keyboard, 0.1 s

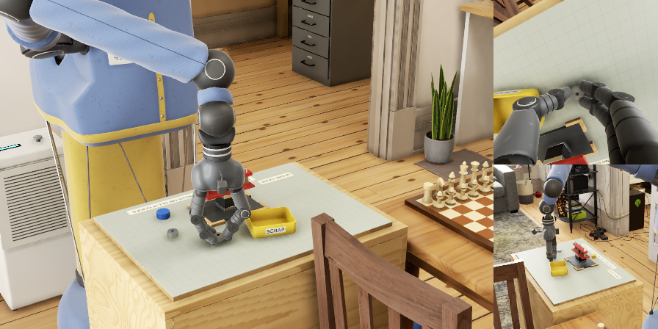R -72 857 1566, 0 100 0, -100 0 -10, 10, tips 0 -18 176, 15 14 178, -15 16 178. Camera 894, -1 41 91, 100 1 0

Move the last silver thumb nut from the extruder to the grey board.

> thumb 0 -2 0 index 0 2 0 middle 0 2 0
